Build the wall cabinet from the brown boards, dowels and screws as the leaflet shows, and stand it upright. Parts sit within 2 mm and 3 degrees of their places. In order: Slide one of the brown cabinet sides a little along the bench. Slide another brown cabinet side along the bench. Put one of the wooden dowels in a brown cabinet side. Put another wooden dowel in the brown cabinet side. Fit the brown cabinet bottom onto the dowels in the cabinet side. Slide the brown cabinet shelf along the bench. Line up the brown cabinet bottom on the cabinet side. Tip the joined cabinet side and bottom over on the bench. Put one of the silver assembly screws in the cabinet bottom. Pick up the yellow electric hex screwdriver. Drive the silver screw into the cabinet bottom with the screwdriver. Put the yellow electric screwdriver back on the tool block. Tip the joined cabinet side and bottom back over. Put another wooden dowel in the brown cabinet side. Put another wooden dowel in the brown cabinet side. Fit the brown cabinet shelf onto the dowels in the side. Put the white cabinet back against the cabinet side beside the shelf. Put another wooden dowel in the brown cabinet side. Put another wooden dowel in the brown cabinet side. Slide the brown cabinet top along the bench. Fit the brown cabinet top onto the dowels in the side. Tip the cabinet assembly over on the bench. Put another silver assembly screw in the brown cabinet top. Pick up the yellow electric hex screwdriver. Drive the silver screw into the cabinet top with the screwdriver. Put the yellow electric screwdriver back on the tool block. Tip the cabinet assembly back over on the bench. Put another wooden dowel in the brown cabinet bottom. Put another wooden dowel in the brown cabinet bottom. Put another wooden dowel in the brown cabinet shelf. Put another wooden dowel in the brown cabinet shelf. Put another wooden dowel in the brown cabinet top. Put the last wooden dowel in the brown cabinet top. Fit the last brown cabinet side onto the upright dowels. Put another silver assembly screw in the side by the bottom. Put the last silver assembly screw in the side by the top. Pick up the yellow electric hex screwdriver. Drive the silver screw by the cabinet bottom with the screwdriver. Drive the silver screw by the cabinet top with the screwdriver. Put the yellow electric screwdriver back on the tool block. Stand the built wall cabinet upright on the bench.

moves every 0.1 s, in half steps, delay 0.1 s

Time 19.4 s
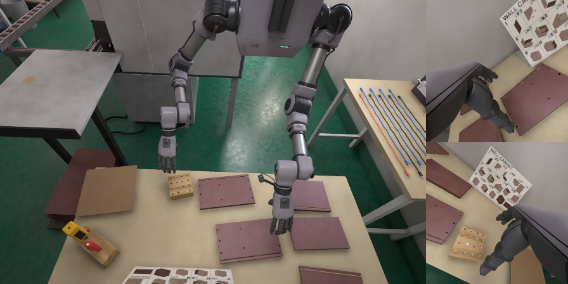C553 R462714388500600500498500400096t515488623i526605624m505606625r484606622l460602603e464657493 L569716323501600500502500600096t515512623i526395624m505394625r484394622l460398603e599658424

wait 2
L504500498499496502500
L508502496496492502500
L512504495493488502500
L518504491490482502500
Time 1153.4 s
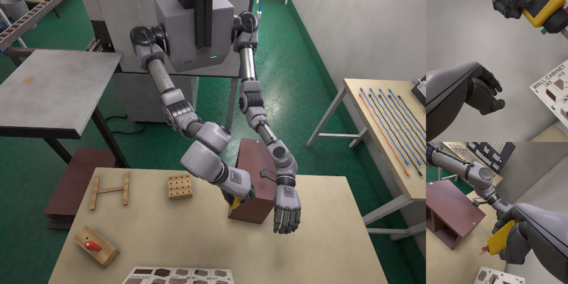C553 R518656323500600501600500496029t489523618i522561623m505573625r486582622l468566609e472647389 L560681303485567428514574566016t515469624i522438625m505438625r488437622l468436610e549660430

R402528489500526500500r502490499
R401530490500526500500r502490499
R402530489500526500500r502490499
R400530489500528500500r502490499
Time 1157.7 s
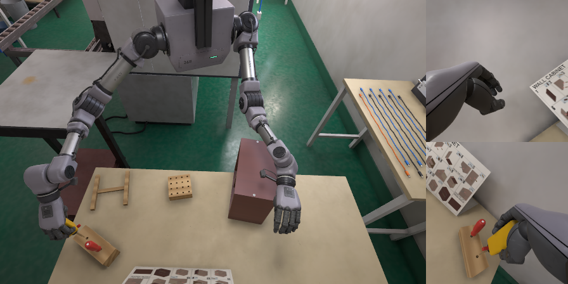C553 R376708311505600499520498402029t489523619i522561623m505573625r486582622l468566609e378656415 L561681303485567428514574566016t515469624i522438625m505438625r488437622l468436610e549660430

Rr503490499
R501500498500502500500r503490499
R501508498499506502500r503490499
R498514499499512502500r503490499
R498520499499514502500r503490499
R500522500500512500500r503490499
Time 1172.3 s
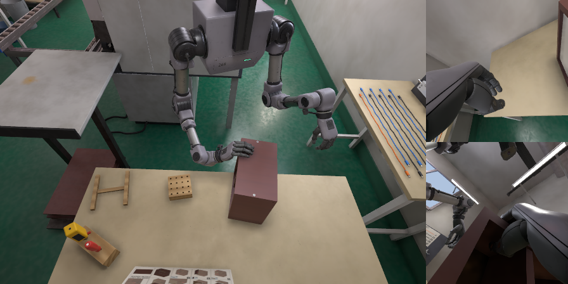C553 R551700394598500482500400499016t515531625i522562626m505563625r488562622l469563609e467696464 L629696402499600500464499593016t515469624i522438625m505438625r488437622l468436610e590694481

Rt500502499i500498499m500499500r500497499l501495500
Rt503524490i499487495m500495497r500495498l500499500
Rt506544475i498476488m500489494r501493498l500497499
Rt510555461i497468483m500484492r501491496l500495499
Rr501490496l500496499
Rm500484492l500496499
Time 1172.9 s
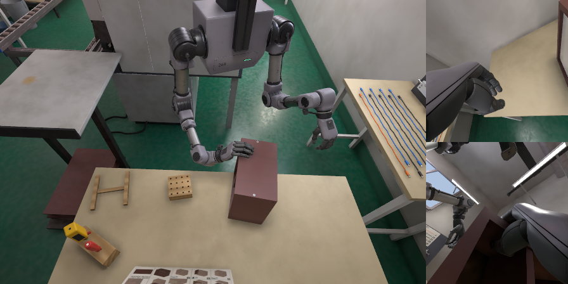C553 R551700394598500482500400500011t514534624i522560625m505561625r488561622l469561609e467696464 L629696402499600500464499593016t515469624i522438625m505438625r488437622l468436610e590694481

Rr501491497l500496499
Rl500496499
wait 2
Ri497468482l499496499
Rl499496499
Rl499496499
Rl499497499
Rl499497499
Rl499497499
Rl499497500
Rl499498500
Rl499497500
Rl499496499
Rl499496499
Rl499496499
Rl499497499
Rl499497499
Rl498497499
Rl498498500
R498498499l498498500
R500494497l498498500
R500490494503500500500l498497499
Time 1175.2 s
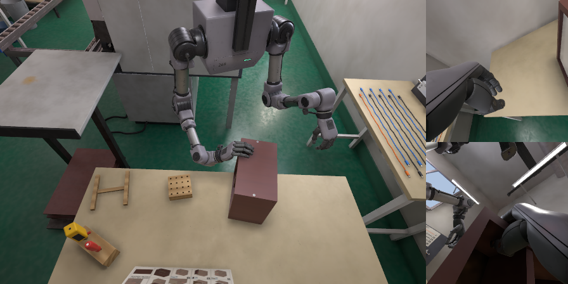C553 R551700394598500482500400500011t514534624i522560625m505561625r488561622l469561609e467696464 L629696402499600500464499593016t515469624i522438625m505438625r488437622l468436610e590694481

R499484489504500498500i497468483l498497499
R499480483504500498500t512553461i497469483m500485493l498498500
R497476479505500497500i498470484l498499500
R500474479508500496500t512555460i498471484m500487493l498499500
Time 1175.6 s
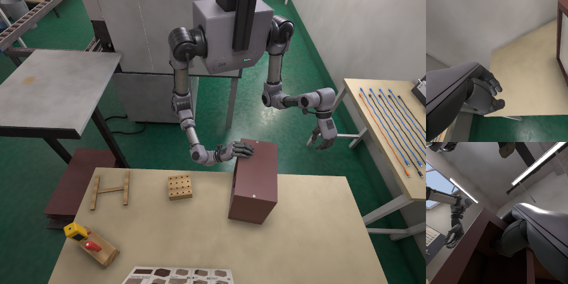C553 R550698392598501483500400496011t514532624i521558625m505559624r488559622l469560609e466696463 L629696402499600500464499593016t515469624i522438625m505438625r488437622l468436610e590694481

R502468486509500495500l498498500
R501466496509500495500i498472485m500488494l498499500
R502468507509500495500t511557460i498472484m500488494r501493497l500499500
R503468515509500495500
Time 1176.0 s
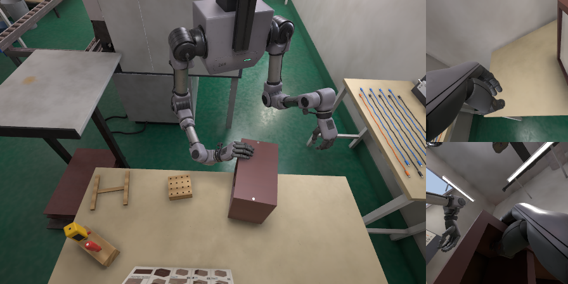C553 R551694390598501483499401488011t512529624i521554624m505556623r488557621l469559609e466695465 L629696402499600500464499593016t515469624i522438625m505438625r488437622l468436610e590694481

R505468522509500495500
R505468528509500495500
R506470531508500496500
R506472531508500496500
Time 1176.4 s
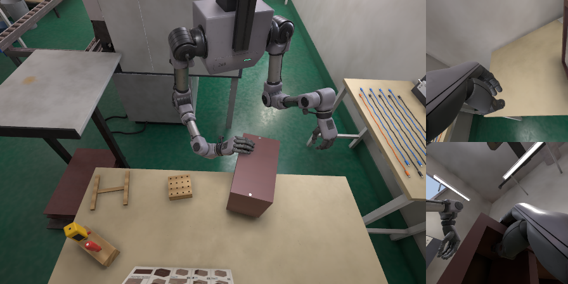C553 R552690396598501482497402480011t508527624i521552623m505554622r488555620l469559608e467694474 L629696402499600500464499593016t515469624i522438625m505438625r488437622l468436610e590694481

R505474528508500496500
R504474527508500496500
R505476522508500496500
R504476517508500496500i498478486
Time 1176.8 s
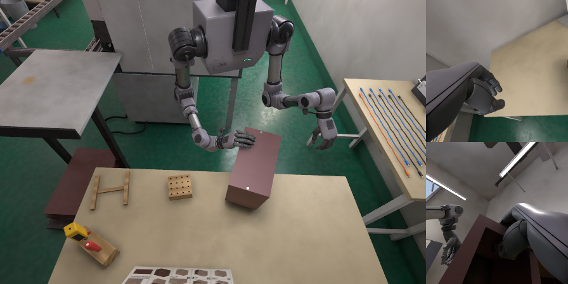C553 R553686402598501482495404472011t506526624i521551623m505553622r488555620l469559608e469692483 L629696402499600500464499593016t515469624i522438625m505438625r488437622l468436610e590694481

R500478506508500496500t518561460
R500478494508500496500
R499478483508500496500
R496480473508498496500
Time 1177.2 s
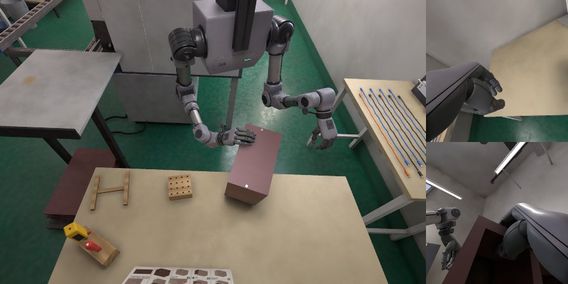C553 R553684402598500482494407464011t504526624i521550622m505553622r488555620l469559608e470691486 L629696402499600500464499593016t515469624i522438625m505438625r488437622l468436610e590694481

R496482471507498498500
R496484473504500498500 L500500497
R497488482
R499492492500502500500
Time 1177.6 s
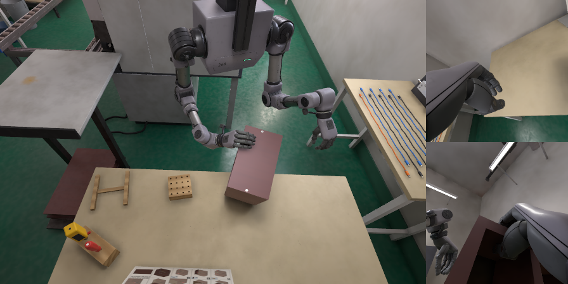C553 R551682397598500483493409459010t504526624i521550622m505553622r488555620l469559609e468692482 L629696402499600500464499593016t515469624i522438625m505438625r488437622l468436610e590694481

R501494496
R503496497498500499500
hold
hold
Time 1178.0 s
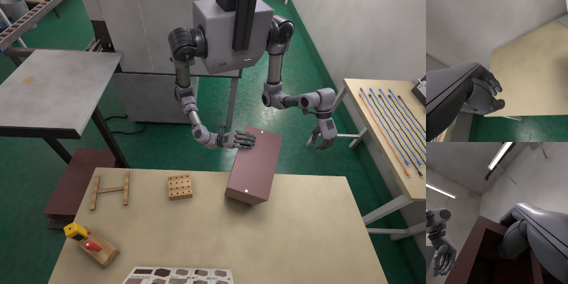C553 R551682397598500482493409459010t504526624i521551622m505553622r488556620l469559609e469692482 L629696402499600500464499593016t515469624i522438625m505438625r488437622l468436610e590694481

hold
hold
R498494499
R496494502498500499500
R492494506
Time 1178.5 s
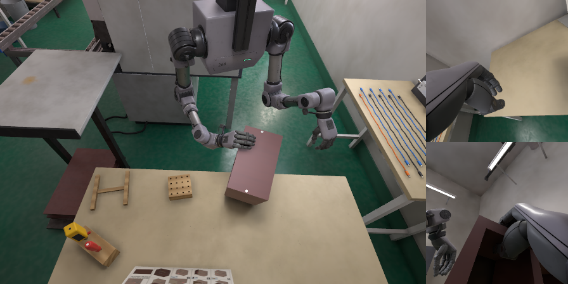C553 R551682397598500482493409459010t504526624i521550622m505553622r488556620l469559609e468692483 L629696402499600500464499593016t515469624i522438625m505438625r488437622l468436610e590694481

R488492511498500496500
R484492516
R482490519498500496500i498480488l500499500
R479490522500500494500t521562461l500499500
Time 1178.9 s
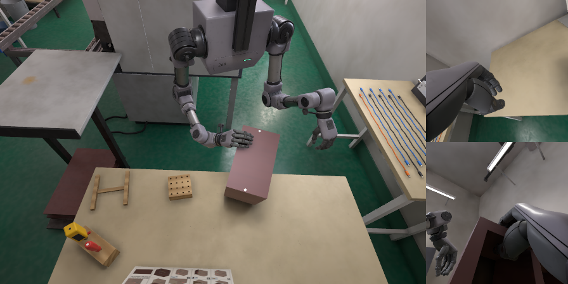C553 R548682400598499482492410458010t503526623i521549622m505553622r488555620l469559609e464691485 L629696402499600500464499593016t515469624i522438625m505438625r488437622l468436610e590694481

R479490522500500494500
R480488515500500494500
R482488509500500494500
R484488497500500494500
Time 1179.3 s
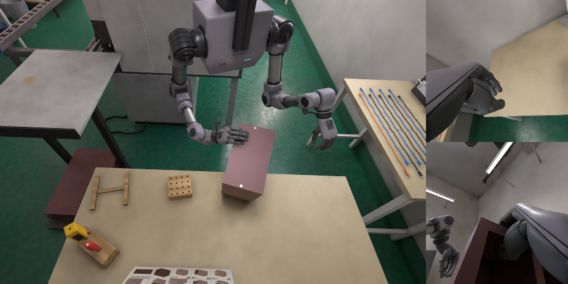C553 R544682404598496482489411457010t501526623i521549622m505553621r488555620l469559609e459689488 L629696402499600500464499593016t515469624i522438625m505438625r488437622l468436610e590694481

R486488488502500494500
R488486477505500494500
R489486470507500495500
R490486468508500496500l500498500
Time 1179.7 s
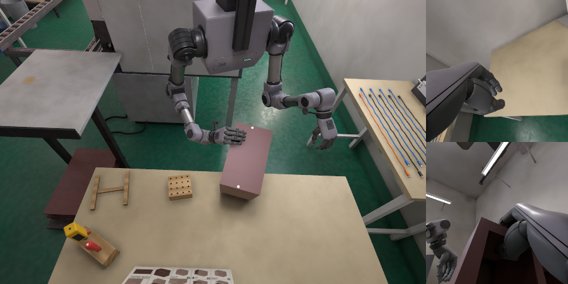C553 R541681401598494482486413453010t501526623i521549622m505553622r488556620l469559609e455689484 L629696402499600500464499593016t515469624i522438625m505438625r488437622l468436610e590694481

R493488471507502498500l500498500
R495490478504502498500l500498500
R497492485l500497499
R501494490500500497500
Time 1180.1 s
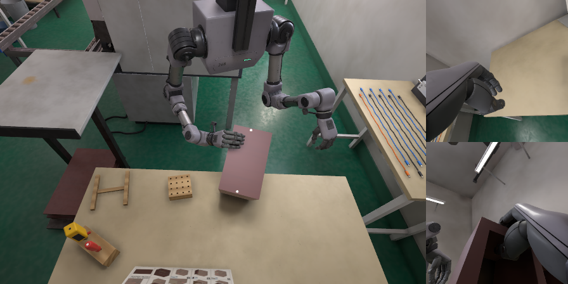C553 R539680396598493482485416448010t501526623i521549622m505553622r488556620l469560609e453690481 L629696402499600500464499593016t515469624i522438625m505438625r488437622l468436610e590694481

R502496494
hold
hold
R497494487500502500500
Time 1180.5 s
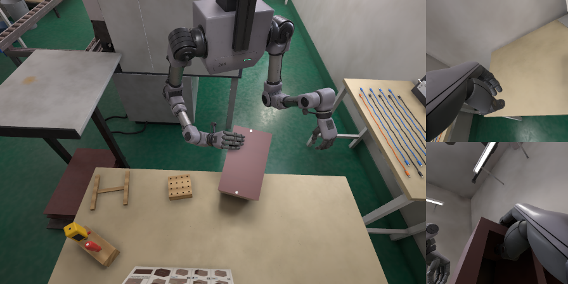C553 R539680396598493482484416448010t501526623i521549622m505553622r488556620l469559609e453690481 L629696402499600500464499593016t515469624i522438625m505438625r488437622l468436610e590694481

R495492478506502500500
R493492465508500499500
R491492458510500498500
R487492450511500499500
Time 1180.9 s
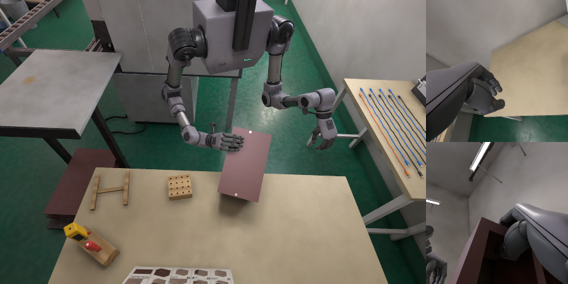C553 R537679391598493482484419444010t501526623i521549622m505553622r488556620l469559609e450690476 L629696402499600500464499593016t515469624i522438625m505438625r488437622l468436610e590694481

R485492443514500499500
R486494436514502499500
R485496430517502499500
R485498427518500500500
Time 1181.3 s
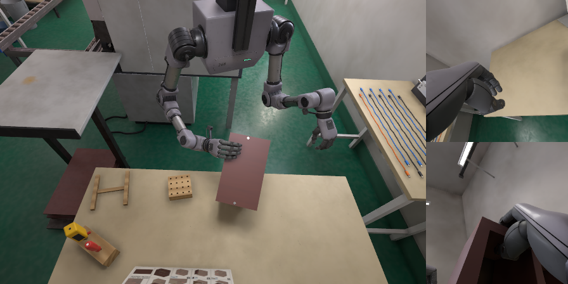C553 R534677379598493482483426435010t501527623i521550622m505553622r488556620l469559609e445690466 L629696402499600500464499593016t515469624i522438625m505438625r488437622l468436610e590694481

R484502426517500501500
R484506426518502500500t522560462i498479487r500494498l500498500
R482508428518504500500
R483512431517504499500
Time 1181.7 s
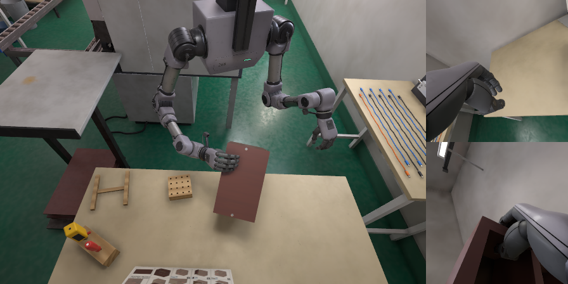C553 R530677364598494482482436425010t502528623i521551622m505554622r488557621l469559609e442690455 L629696402499600500464500593016t515469624i522438625m505438625r488437622l468436610e590694481

R483514431518502497500t521559463i498477486m500490495r501493497l500497499
R483516433518502497500
R482518435517502499500
R482522438517502499500
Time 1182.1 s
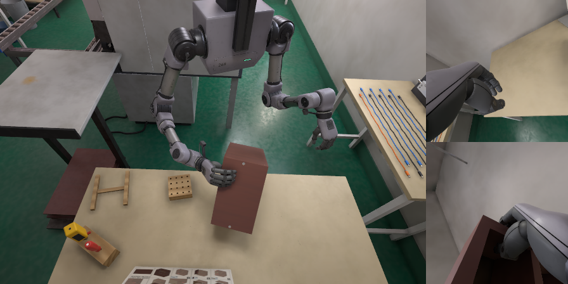C553 R526680349598493480480448417010t502528623i521552623m505555622r488557621l469559609e443689445 L629696402499600500464500593016t515469624i522438625m505438625r488437622l468436610e590694481

R482524435518502497500
R480528436518502497500t519558463i498475484l500499500
R482528441517502496500
R482530443515504497500
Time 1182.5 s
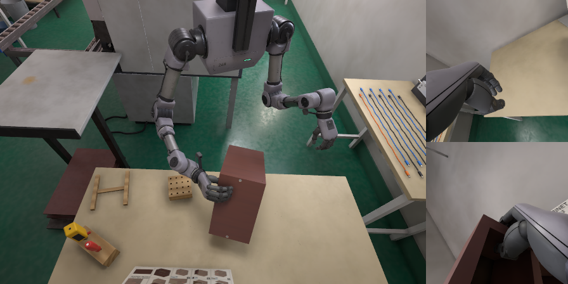C553 R522684335597492479477460411010t502528623i521553623m505555622r488557621l469559609e446688436 L629696402499600500464500593016t515469624i522438625m505438625r488437622l468436610e590694481

R484532445515504497500
R484534447515504497500
R485532453515504497500
R487532460515504497500t519557464i498473483m500488493l501498500
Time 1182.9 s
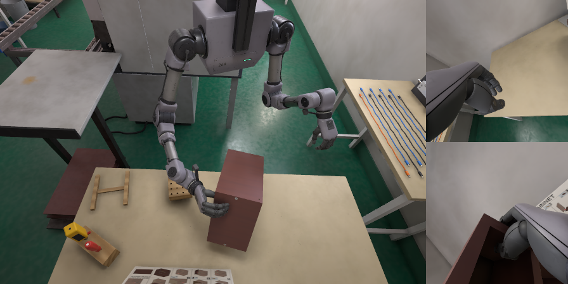C553 R519691323596491475474473407010t502529623i521554623m505555623r488557621l469559609e450688429 L629696402499600500464500593016t515469624i522438625m505438625r488437622l468436610e590694481

R488530464515502497500
R492530470514502499500
R495530472513502497500r501492497l501497499
R497528479511502499500
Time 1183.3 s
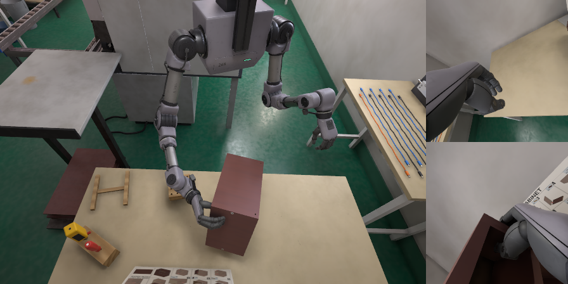C553 R516698314596491472471485405010t502529623i521554623m505556622r488557621l469559609e453686424 L629696402499600500464500593016t515469624i522438625m505438625r488437622l468436610e590694481

R499524483510500501500
R500524487508500499500t518556465i498472483
R503522490507500498500
R504520493507500498500
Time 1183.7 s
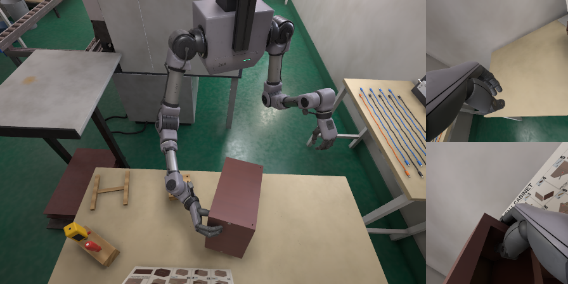C553 R514703309595491470470494405010t502530622i521554623m505556623r488557621l469559609e455685420 L629696401499600500464500593016t515469624i522438625m505438625r488437622l468436610e590694481

R504518495506498500500
R504518495506498500500
R505516497506498500500
R505516497506500500500
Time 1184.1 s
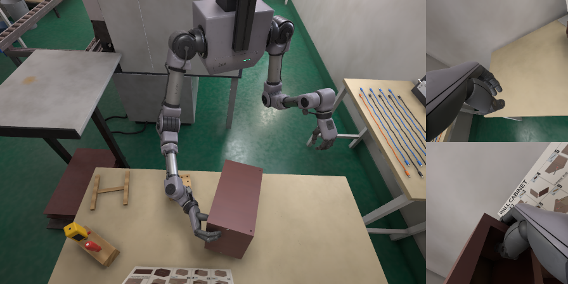C553 R513707306595491470470499405010t502530622i521554623m505556623r488557621l469559609e457684417 L629696401499600500464500593016t515469624i522438625m505438625r488437622l468436610e590694481

R505514497
R505514497503498500500t517556466i498471482m500487493r501490496l502497499
R505512497503498500500
R507510498503498500500
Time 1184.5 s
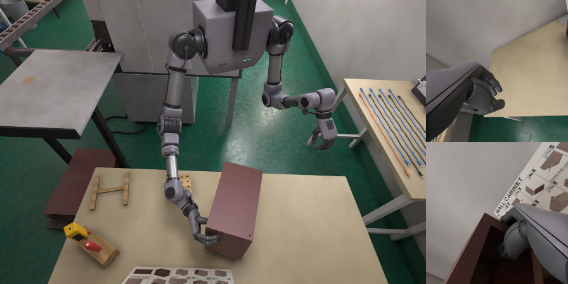C553 R513710303595491470470504405010t502530622i521554623m505556622r488557621l469559609e459683414 L629696402499600500464500593016t515469624i522438625m505438625r488437622l468436610e590694481

R506510500503498500500l502498500
R506508502l502498500
R508506506l502497499
R509504508l502496499
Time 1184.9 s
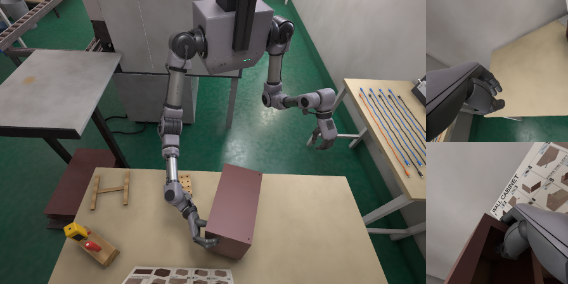C553 R512712302595491469470507405010t501530622i521554623m505556623r488557621l469559609e460682412 L629696402499600500464500593016t515469624i522438625m505438625r488437622l468436610e590694481

R509504508t518555467l502496499
Rl502497499
Rl502497499
Rl502497499
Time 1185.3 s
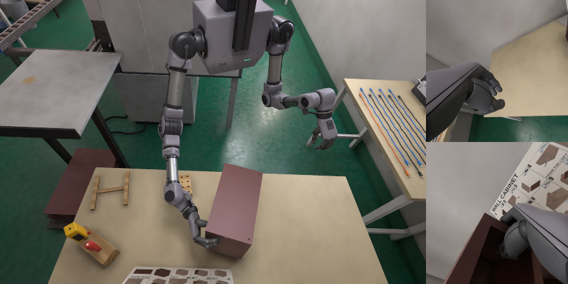C553 R513712302595491470470507405010t502529622i521554623m505556622r488557621l469559609e460682412 L629696402499600500464499593016t515469624i522438625m505438625r488437622l468436610e590694481

Rm500487493l502498500
Rt517556467l502498500
Ri498471481l502497499
R503506505t513547478i498477487m500490495r501493497l502497499
Rt504517496i499492497m500496499r500498499l501499500
R504504508t500500499i500501500m500501500r500501500l500501500
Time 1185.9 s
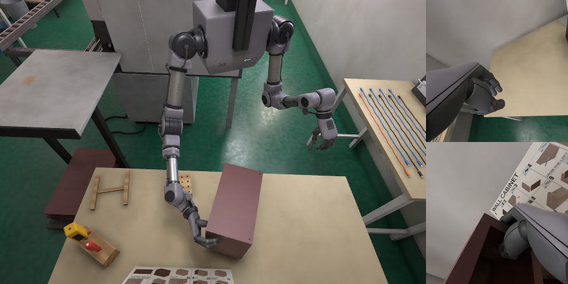C553 R513712303595491470471506405011t502528623i521554623m505556623r488557621l470558609e460682412 L629696402499600500464500593016t515469624i522438625m505438625r488437622l468436610e590694481

Rt499500499
Rt499500499r500501500l500501500
R503504505t499500500i500500499m500500499l500501500
R500504506t500498500i500502500m500502500r500503500l499504500
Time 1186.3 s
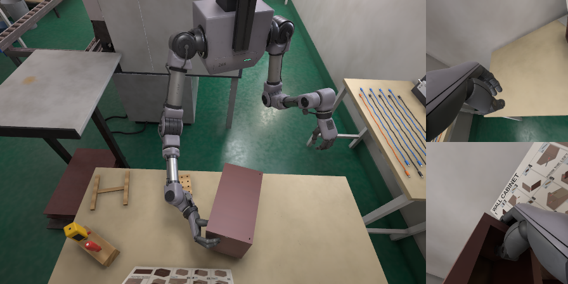C553 R513713303595491470470505405016t501527622i521557624m505558623r488559622l469560609e460682412 L629696402499600500464499593016t515469624i522438625m505438625r488437622l468436610e590694481

R488504508t505494501i501508501m500508501r499508500l498508500
R473502511t509494501i501514501m500515502r499511500l498509500
R456500512t510494501i501515501m500515502r499512500l498510500
R447500513t507494501i501513501m500513501r499511500l498510500
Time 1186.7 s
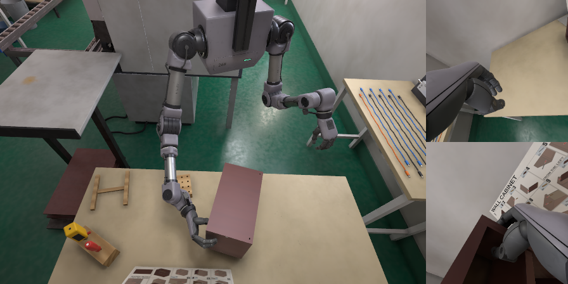C553 R508713305595492470471505405036t510521624i523571625m505572625r487571622l467570609e456683414 L629696402499600500464499593016t515469624i522438625m505438625r488437622l468436610e590694481

R445500516t504493501i501509501m500509501r499509500l498509500
R446500515t503495500m500505500l499506500
R446500515500500500500i500502500m500501500
R444500513m500499500
